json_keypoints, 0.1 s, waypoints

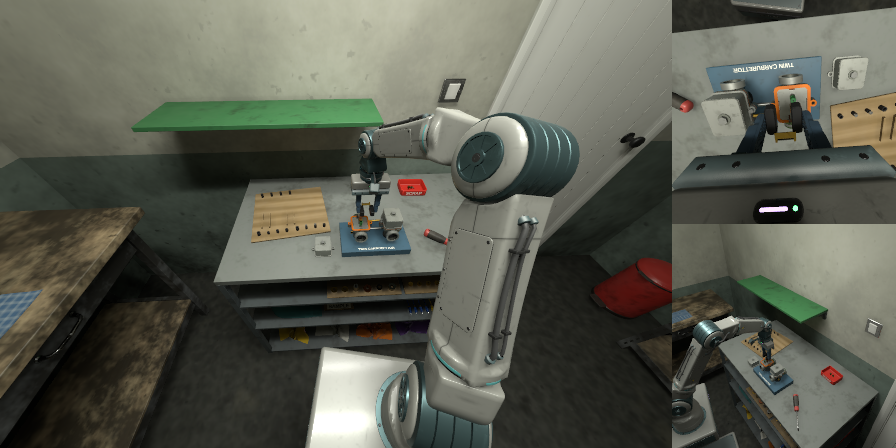R 562 133 177, 0 0 -100, -18 98 0, 46. Camera 3 161 672, 69 9 -72, 13 -99 0
{"arm": {"points": [562.0, 133.5, 296.5, 568.0, 100.4, 176.6, 555.9, 165.7, 176.4]}}

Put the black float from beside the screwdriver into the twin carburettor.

{"arm": {"points": [562.4, 149.2, 273.7, 568.1, 118.0, 153.7, 556.5, 180.7, 153.8]}}
